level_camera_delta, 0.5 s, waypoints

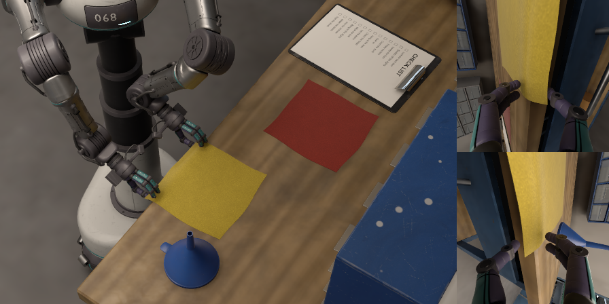R -156 1409 898, 72 50 -48, 41 -87 -28, 30, tips 0 -21 96, 8 20 97, -8 20 97. L -56 1413 1039, 72 50 -48, -42 86 28, 29, tips 0 20 97, 8 -20 97, -8 -20 97. Camera 2312, 1 81 58, 100 -1 0

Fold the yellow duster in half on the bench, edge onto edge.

R500500500500500500484t500509500i500492500m500492500 L500500500500500500481t500489500i500509500m500509500
